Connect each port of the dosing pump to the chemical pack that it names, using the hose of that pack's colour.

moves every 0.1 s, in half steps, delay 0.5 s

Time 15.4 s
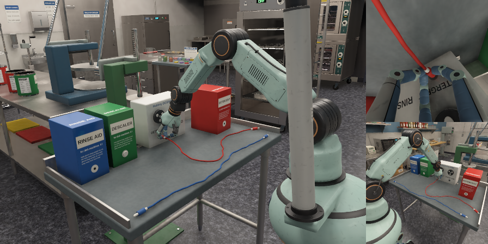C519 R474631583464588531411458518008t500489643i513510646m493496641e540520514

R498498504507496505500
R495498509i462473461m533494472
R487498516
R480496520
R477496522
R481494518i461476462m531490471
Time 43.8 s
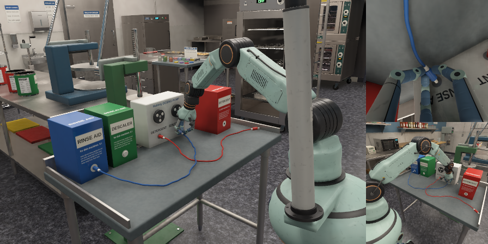C519 R495634605474593525408469522010t500488645i515510647m491501642e548528526

Rm511501495
R495496504
hold
hold
R493496501495502497500t500515492i476485484m515498492
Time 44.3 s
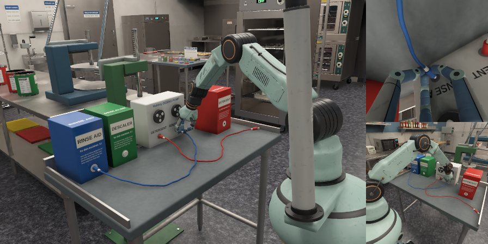C519 R495632605468590530410461520010t500488645i515509647m492499642e549524525

R491494502492506494500t500525483i464479469m526492479
R490496506495506494500t500530478i459475460m532489471
R489496509t500530477i459474459m532489470
R491496511i459473459m530493474
Rt500529478
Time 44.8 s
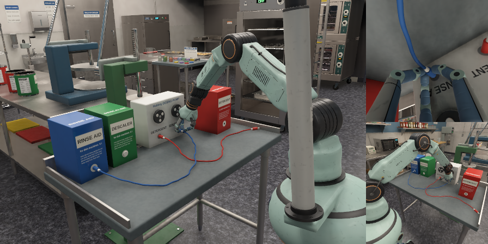C519 R495632605467589531410460519009t500489645i515510647m492499642e550524525

Ri460474460m530491472
hold
R492500509503498503500
R496500508505494506500
R499500508508490506500
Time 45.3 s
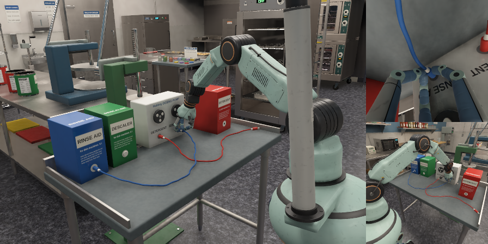C519 R494631605471592528410464523007t500490644i514511646m494495640e548526525

R495498512
R486498517503498503500
R480496522
R477496525
hold
hold
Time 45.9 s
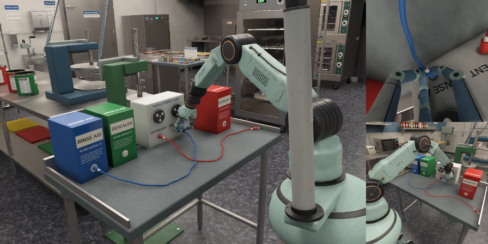C519 R494631605468590529409462518008t500489644i513511646m493495640e549525525

R489496515
R493498511
R495498509
hold
hold
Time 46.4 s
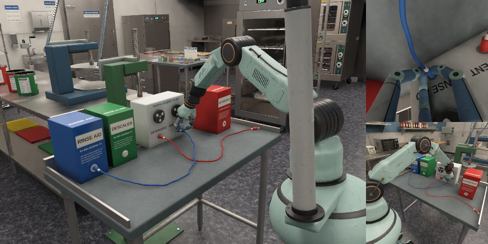C519 R493631606467590528409462517009t500488644i514509646m494494640e549527526

R497498503t500530480i462477464m529493476
R503500497t500525485i467479472m524496483
R503500495t500519489i473482480m518499489
R503500495t500513494i480485487m512502495
Rt500508497i487489492m506506499
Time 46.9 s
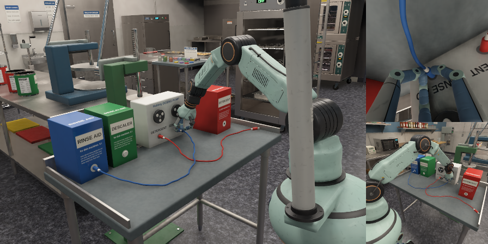C519 R493631606467590529409461517009t500488644i513509646m493494640e549526526

R503498497500500500500t500505498i490490494m503507501
Rt500504498i491491495m502507501
Rt500503499i492491496m501507502
R500500497t500502499i492492496m500506502
Rt500499500i496494497m497505503
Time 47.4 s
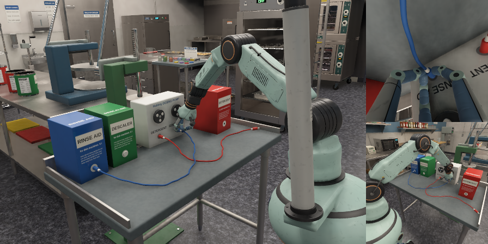C519 R493631606466589530410460517008t500489645i513511647m493496641e549525525

Rt500492501i502497498m492508503
Rt500488501i506500499m489510503
Rt500488501i507500499m490510502
Ri506501500m493508501
Rt500498500m493508502
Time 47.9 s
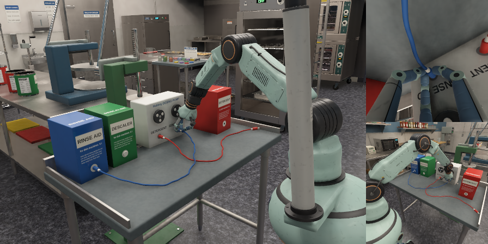C519 R494631606466589530410460517010t500489645i514513648m491500643e549524525

R500498503i501500500m492509502
Rm492509503
R500496500m491510503
R502496499m491510503
R506492495m491510503
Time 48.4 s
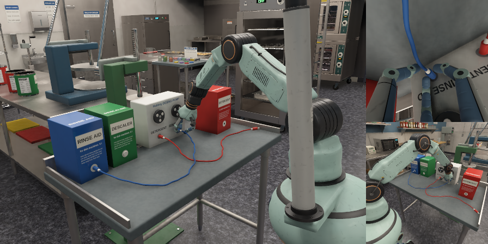C519 R494632605466589529410460517028t500476647i520512646m484507645e549524525

R509490492
R509492492
R506494495
Rm504496499
Rm506494498
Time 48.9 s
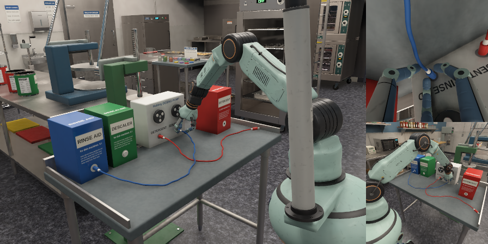C519 R495631604466589529410460517032t500476647i521512646m479512646e550523525

hold
hold
R511494491m501498500
R526486481500502500500
R559470471496516501500
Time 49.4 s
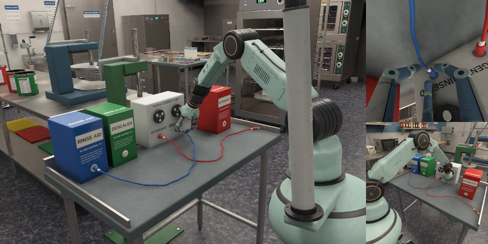C519 R496629603466589530410460517036t500476647i521512646m475517648e551521523

R591460468490532503500
R614460477485548504500
R621470492481560505500
R619476505480566507500
R615482516480566507500
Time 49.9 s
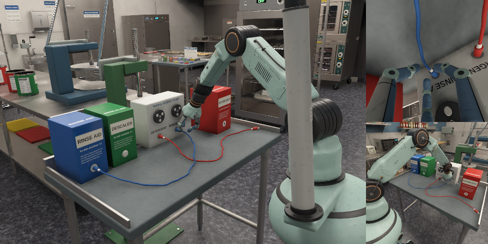C519 R499628601466589530410460517032t500476647i521512646m479512647e552518522

R613484528478566505500
R616486538475568505500
R611488545477568504500
R604490549476566502500
R599492555476570502500
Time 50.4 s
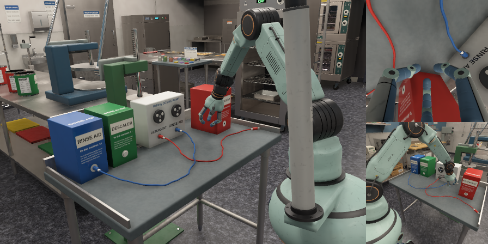C519 R531618596477592531434462565032t500476647i521512646m479512647e565504515

R597494559476572502500
R597498562476576502500
R596506561476576499500
R587518557477574498500
R577532551483566499500
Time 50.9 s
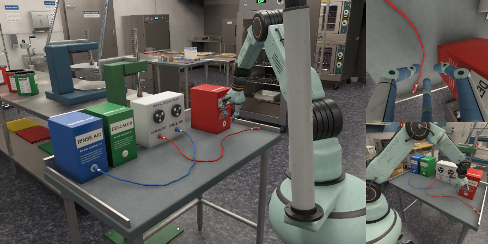C519 R561615607490597521488478597032t500476647i521512646m479512647e575506521

R552548534490548498500
R531558521495528497500
R511544509
R500524503502502499500
R497510500
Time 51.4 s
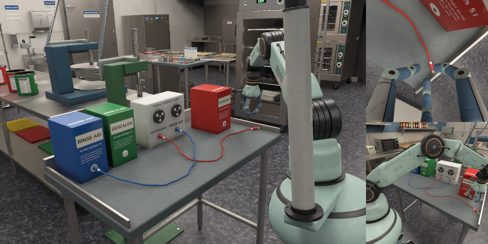C519 R586617622498600503554498584032t500476647i521512646m479512647e585524537

hold
R500500500
hold
R500502500
R501516502
